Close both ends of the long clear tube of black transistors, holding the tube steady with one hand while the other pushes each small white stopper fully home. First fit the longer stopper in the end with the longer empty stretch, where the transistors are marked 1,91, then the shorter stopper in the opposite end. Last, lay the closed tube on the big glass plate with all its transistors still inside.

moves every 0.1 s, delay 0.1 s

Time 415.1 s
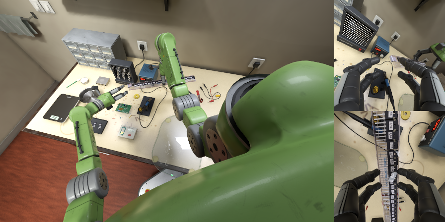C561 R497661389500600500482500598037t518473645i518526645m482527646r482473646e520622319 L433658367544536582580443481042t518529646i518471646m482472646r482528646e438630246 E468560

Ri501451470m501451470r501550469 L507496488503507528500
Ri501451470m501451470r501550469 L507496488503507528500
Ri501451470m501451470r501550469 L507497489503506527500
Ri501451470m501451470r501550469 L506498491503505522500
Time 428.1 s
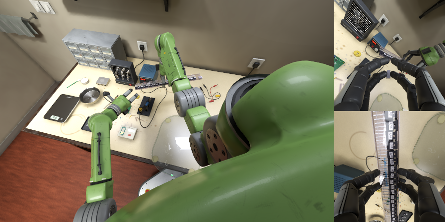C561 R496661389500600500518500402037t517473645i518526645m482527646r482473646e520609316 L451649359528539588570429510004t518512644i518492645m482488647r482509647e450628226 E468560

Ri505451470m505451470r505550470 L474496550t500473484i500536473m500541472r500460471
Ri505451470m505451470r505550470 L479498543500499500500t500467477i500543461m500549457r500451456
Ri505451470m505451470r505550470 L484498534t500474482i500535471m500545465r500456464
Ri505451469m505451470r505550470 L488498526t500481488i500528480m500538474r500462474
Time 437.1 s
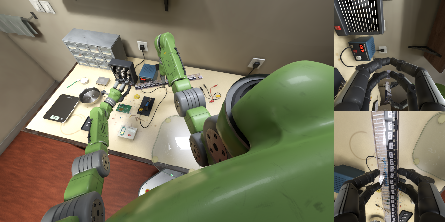C561 R497661389500600500518500402037t517473645i518526645m482527646r482474646e521609316 L437662386541502591503400501000t518506641i518497642m482490646r482508646e436630262 E468560

Ri505451469m505451470r505550470 L500501498501500496500t500481488i500528479m500539473r500462472
Ri505451469m505451470r505550470 Lt500487493i500521487m500531482r500469481
Ri505451469m505451470r505550470 Lt500494497i500512494m500523489r500477488
Ri505451469m505451470r505550470 Lt500501500i500503499m500514494r500486494
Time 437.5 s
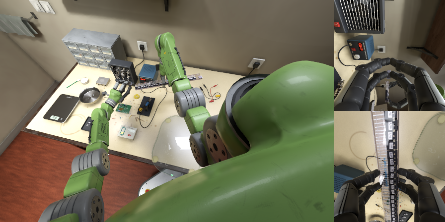C561 R497661389500600500518500402037t517473645i518526645m482527646r482474646e521609316 L437663386541499591499400500000t518506641i518496642m482490646r482508646e435630263 E468560

Ri505451469m505451470r505550470 Lt500507502i500493503m500505498r500495498
Ri505451469m505451470r505550470 Lt500506502m500505498r500495498
Ri505451469m505451470r505550470 Lt500501500i500499501m500510496r500490496
Ri505451469m505451470r505550470 L501498497t500483491i500523485m500531482r500469481
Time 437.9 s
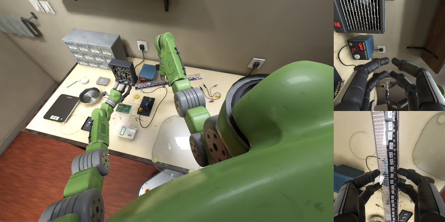C561 R497661389500600500518500402037t517473645i518526645m482527646r482474646e520609316 L437663386541500591499400500005t518512644i518491645m482489647r482509647e435630263 E468560

Ri505451469m505451470r505550470 Lt500469480i500540467m500546464r500455463
Ri505451469m505451470r505550470 Lt500471479i500538465m500548459r500452458
Ri505451469m505451470r505550470 Lt500478486i500530476m500542469r500458468
Ri505451469m505451470r505550470 Lt500485491i500523484m500535478r500465477
Ri505451469m505451470r505550470 Lt500491495i500515491m500527485r500473484
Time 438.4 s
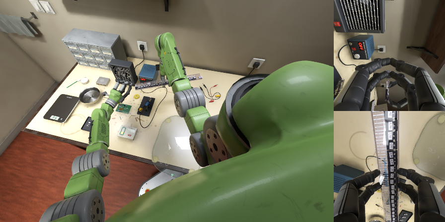C561 R497661389500600500518500402037t517473645i518526645m482527646r482474646e520609316 L438663386541500591499400500000t518506641i518496642m482490646r482508646e436630262 E468560

Ri505451469m505451470r505550470 Lt500498499i500507497m500519491r500481491
Ri505451469m505451470r505550470 Lt500504502i500498502m500509497r500491496
Ri505451469m505451470r505550470 Lt500507503i500493504m500505499r500495499
Ri505451469m505451470r505550470 Lt500505502r500495498
Ri505451469m505451470r505550470 Lt500499500i500501500m500510496r500490496
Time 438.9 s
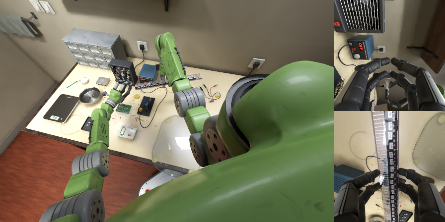C561 R497661389500600500518500402037t517473645i518526645m482527646r482474646e520609316 L438663386541500591499400500003t518512643i518492644m482489647r482510647e436630262 E468560

Ri505451469m505451470r505550470 Lt500481491i500526485m500531482r500469482
Ri505451469m505451470r505550470 Lt500468480i500542466m500546464r500454463
Ri505451469m505451470r505550470 Lt500470479i500539465m500548459r500452458
Ri505451469m505451470r505550470 Lt500478485i500532474m500542468r500458467
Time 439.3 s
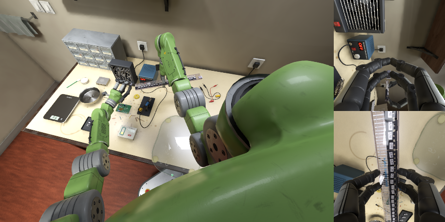C561 R497661389500600500518500402037t517473645i518526645m482527646r482474646e520609316 L438663386541500591499400500000t518505641i518496642m482490646r482508646e436630262 E468560

Ri505451469m505451470r505550470 Lt500484490i500525482m500535477r500465476
Ri505451469m505451470r505550470 Lt500491494i500517489m500528484r500473484
Ri505451469m505451470r505550470 Lt500497498i500508496m500519491r500481491
Ri505451469m505451470r505550470 Lt500504501i500498501m500509496r500491496
Ri505451469m505451470r505550470 Lt500506502i500493503m500505498r500495498
Ri505451469m505451470r505550470 Lm500505498
Ri505451469m505451470r505550470 Lt500499501i500501500m500510496r500490496
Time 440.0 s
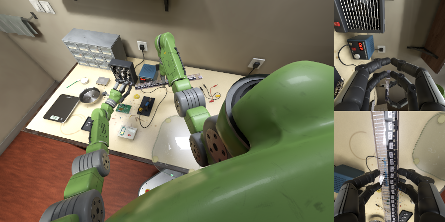C561 R497661389500600500518500402037t517473645i518526645m482527646r482474646e520609316 L438663386541500591499400500000t518510642i518494644m482489647r482509647e436630262 E468560

Ri505451469m505451470r505550470 Lt500481491i500525484m500531482r500469481
Ri505451469m505451470r505550470 Lt500468480i500541466m500546464r500455463
Ri505451469m505451470r505550470 Lt500471478i500539465m500548459r500452458
Ri505451469m505451470r505550470 Lt500478485i500532476m500542469r500458468
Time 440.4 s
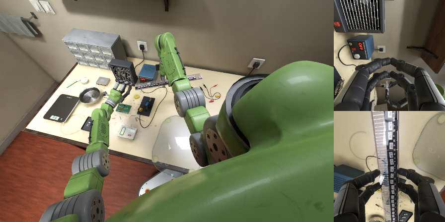C561 R497661389500600500518500402037t517473645i518526645m482527646r482474646e520609316 L438663386541500591499400500000t518506642i518497642m482490646r482508646e436630262 E468560

Ri505451469m505451470r505550470 Lt500484490i500524484m500535478r500465477
Ri505451469m505451470r505550470 Lt500491494i500516490m500527485r500473484
Ri505451469m505451470r505550470 Lt500497498i500508497m500519491r500481491
Ri505451469m505451470r505550470 Lt500504501i500498502m500509497r500491496
Ri505451469m505451470r505550470 Lt500506503i500493504m500505499r500495499
Ri505451469m505451470r505550470 Lt500505502r500495498
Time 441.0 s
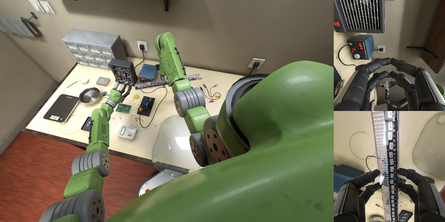C561 R497661389500600500518500402037t517473645i518526645m482527646r482474646e520609316 L438663386541500591499400500000t518508642i518496643m482489646r482509646e436630262 E468560

Ri505451469m505451470r505550470 Lt500498500i500501500m500510496r500490496
Ri505451469m505451470r505550470 Lt500481490i500525484m500531481r500469481
Ri505451469m505451470r505550470 Lt500468480i500541466m500546464r500455463
Ri505451469m505451470r505550470 Lt500471479i500539464m500548459r500452458
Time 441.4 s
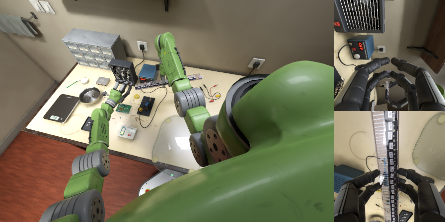C561 R497661389500600500518500402037t517473645i518526645m482527646r482473646e520609316 L438663386541500591499400500000t518508642i518496643m482489646r482509646e436630262 E468560

Ri505451469m505451470r505550470 Lt500478485i500532475m500542469r500458468
Ri505451469m505451470r505550470 Lt500484490i500525483m500535478r500465477
Ri505451469m505451470r505550470 Lt500491495i500517490m500527485r500473485
Ri505451469m505451470r505550470 Lt500498498i500508496m500519491r500481491
Ri505451469m505451470r505550470 Lt500504501i500498501m500509496r500491496
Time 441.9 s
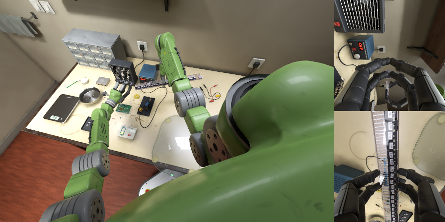C561 R497661389500600500518500402037t517473645i518526645m482527646r482474646e520609316 L438663386541500591499400500000t518506642i518496642m482490646r482508646e436630262 E468560

Ri505451469m505451470r505550470 Lt500506502i500493503m500504498r500495498
Ri505451469m505451470r505550470 Lt500505502m500505498
Ri505451469m505451470r505550470 Lt500499500i500501500m500510496r500490496
Ri505451469m505451470r505550470 Lt500481491i500525485m500531483r500470482
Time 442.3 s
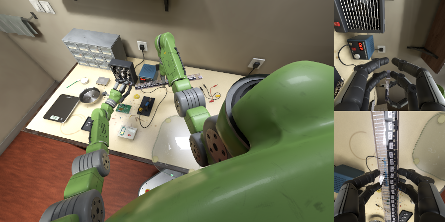C561 R497661389500600500518500402037t517473645i518526645m482527646r482474646e520609316 L438663386541500591499400500005t518512643i518491645m482488646r482509647e436630262 E468560

Ri505451469m505451470r505550470 Lt500468481i500542467m500546465r500455464
Ri505451469m505451470r505550470 Lt500471479i500539465m500548459r500452458
Ri505451469m505451470r505550470 Lt500478485i500532475m500542469r500458468
Ri505451469m505451470r505550470 Lt500485490i500525483m500535478r500465477
Ri505451469m505451470r505550470 Lt500491495i500517490m500527485r500473484
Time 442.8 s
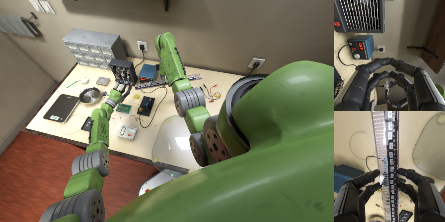C561 R497661389500600500518500402037t517473645i518526645m482527646r482474646e520609316 L438663386541500591499400500000t518506641i518496642m482490646r482508646e436630262 E468560

Ri505451469m505451470r505550470 Lt500498498i500508496m500519491r500481491
Ri505451469m505451470r505550470 Lt500504501i500498501m500509496r500491496
Ri505451469m505451470r505550470 Lt500507502i500493503m500504498r500495498
Ri505451469m505451470r505550470 Li500494503m500505498
Ri505451469m505451470r505550470 Lt500499500i500502500m500510496r500490496
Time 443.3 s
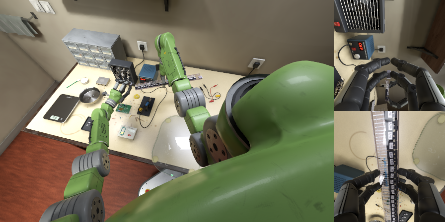C561 R497661389500600500518500402037t517473645i518526645m482527646r482474646e520609316 L438663386541500591499400500003t518511643i518492644m482488646r482509647e436630262 E468560

Ri505451469m505451470r505550470 Lt500481492i500525485m500531483r500469482
Ri505451469m505451470r505550470 Lt500468480i500541466m500546465r500455463
Ri505451469m505451470r505550470 Lt500470479i500538465m500548460r500452458
Ri505451469m505451470r505550470 Lt500478485i500532475m500542469r500458468
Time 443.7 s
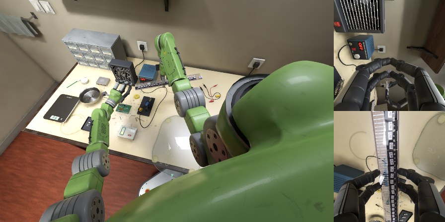C561 R497661389500600500518500402037t517473645i518526645m482527646r482474646e520609316 L438663386541500591499400500000t518506642i518497642m482490646r482508646e436630262 E468560

Ri505451469m505451470r505550470 Lt500484490i500525483m500535478r500465477
Ri505451469m505451470r505550470 Lt500491494i500517490m500527485r500472484
Ri505451469m505451470r505550470 Lt500497498i500508496m500519491r500481490
Ri505451469m505451470r505550470 Lt500504501i500498501m500509496r500491496
Ri505451469m505451470r505549470 Lt500506502i500493503m500504498r500495498
Ri505451469m505451470r505549470 Lt500505502
Ri504451469m505451470r505550470 Lt500499500i500501500m500510496r500490496
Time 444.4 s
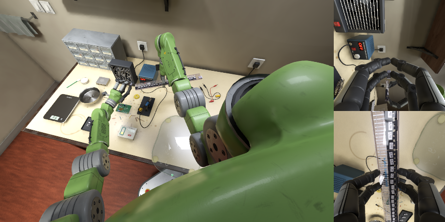C561 R497661389500600500518500402037t517473645i518526645m482527646r482473646e520609316 L438663386541500591499400500000t518510643i518494643m482489646r482509647e436630262 E468560

Ri504451469m505451470r505550470 Lt500481491i500525485m500531483r500470482
Ri504451469m505451470r505550470 Lt500468480i500541466m500546465r500455463
Ri504451469m505451470r505549470 Lt500470479i500539465m500548460r500452458
Ri504451469m505451470r505549470 Lt500478485i500532475m500542469r500458468
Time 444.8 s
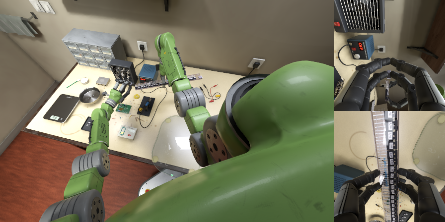C561 R497661389500600500518500402037t517473645i518526645m482527646r482474646e520609316 L438663386541500591499400500000t518506642i518497642m482490646r482508646e436630262 E468560

Ri504451469m505451470r505549470 Lt500484490i500525483m500535478r500465477
Ri504451469m505451470r505550470 Lt500491494i500517490m500527485r500472484
Ri504451469m505451470r505550470 Lt500497498i500508496m500518492r500481491
Ri504451469m505451470r505549470 Lt500504501i500498501m500509496r500490496
Ri504451469m505451470r505549470 Lt500506502i500493503m500504498r500495498
Ri504451469m505451470r505549470 L501499496i500494503m500505498
Ri504451469m505451470r505549470 L503500488t500499500i500501500m500510496r500490496
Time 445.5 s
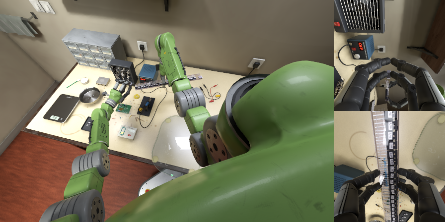C561 R497661389500600500518500402037t517473645i518526645m482527646r482473646e520609316 L438663386541500591499400500002t518511643i518493644m482488646r482509647e436630262 E468560

Ri504451468m505451470r505549470 L505501482t500481491i500525485m500531483r500469482
Ri504451468m505451470r505549470 L505501483500499499500t500468480i500541466m500546464r500455463
Ri504451468m505451470r505549470 L504499487t500471479i500539465m500548459r500452458
Ri504451469m505451470r505549470 L504500489t500478485i500532475m500542469r500458468
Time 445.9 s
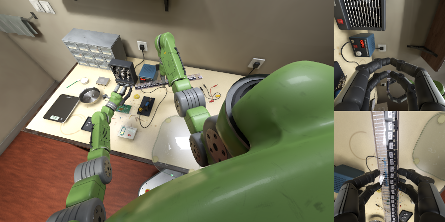C561 R497661389500600500518500402037t517473645i518526645m482527646r482473646e521609316 L439663381540500592499400500000t518506642i518496642m482490646r482508646e438634256 E468560

Ri504451469m505451470r505549470 L504500491t500485491i500525483m500535478r500465477
Ri504451468m505451470r505549470 L505500492500500501500t500491495i500517490m500527485r500472484
Ri504451468m504451470r505549470 L504499493500500502500t500498498i500508496m500518491r500481490
Ri504451468m504451470r504549470 L503499495t500504501i500498501m500509496r500491496
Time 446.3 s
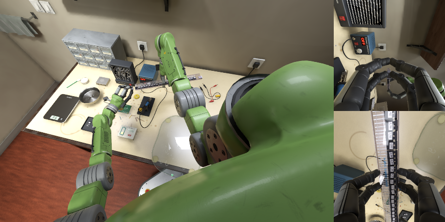C561 R497661389500600500518500402037t517473645i518526645m482527646r482473646e520609316 L441664378540500592499400500000t518506641i518496642m482490646r482508646e440636252 E468560

Ri504451469m504451471r504549471 Lt500507502i500493503m500505498r500495498
Ri504451469m504451471r504549471 L500498498t500505502
Ri504451468m504451470r504549470 Lt500499500i500501500m500510496r500490496
Ri504451468m504451470r504549470 Lt500481491i500525485m500531483r500469482
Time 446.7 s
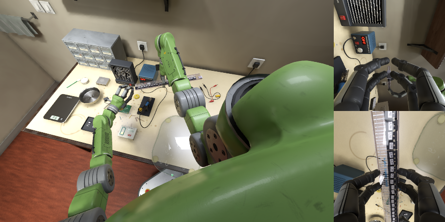C561 R497661389500600500518500402037t517473645i518526645m482527646r482473646e520609316 L442664377540501592500400500005t518512643i518491645m482489646r482509647e440636251 E468560

Ri504451468m504451470r504549470 L501499499t500468480i500542466m500545465r500455463
Ri504451469m504451471r504549471 L502499499t500470478i500540463m500549458r500451456
Ri504451469m504451471r504549471 L503499499t500476484i500534472m500543467r500456465
Ri504451468m504451470r504549470 Lt500483489i500527480m500537475r500463474
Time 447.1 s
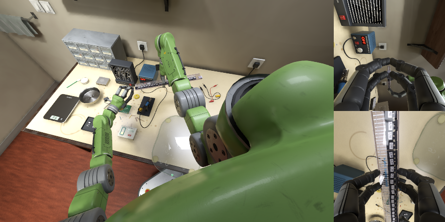C561 R497661389500600500518500402037t517473645i518526645m482527646r482473646e520609316 L442664377540501592500400500000t518505641i518496642m482490646r482508646e441636250 E468560

Ri504451468m504451470r504549470 L502499498t500489494i500519488m500530483r500470482
Ri504451468m504451470r504549470 L502499498t500496498i500511495m500521490r500478489
Ri504451469m504451471r504549471 Lt500502501i500501500m500512495r500488495
Ri504451469m504451471r504549471 L501499499t500507502i500494503m500504498r500495498
